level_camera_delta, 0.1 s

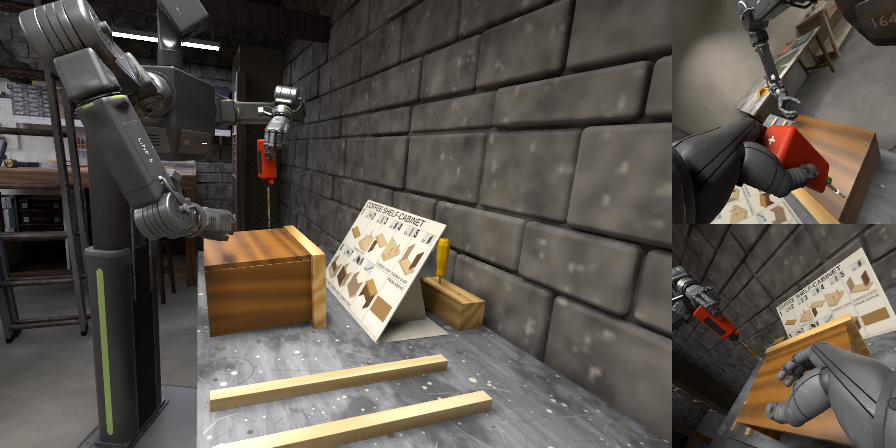R -267 158 814, -41 22 88, 91 13 39, 30, tips 12 18 104, 18 61 105, 3 61 106, -10 62 102, -23 63 92. L -183 17 1077, -3 100 -2, 9 2 100, 30, tips 36 -19 102, 15 -66 105, 4 -57 103, -9 -36 47, -18 -35 42. Base. Camera 406, 1 19 98, 100 -5 0

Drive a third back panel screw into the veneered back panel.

R500500500t500500500i500501500m500501500r500500500l500500500 L500502500500500500485t493472490i501515498m500510496r500500500l500500500 B500500500
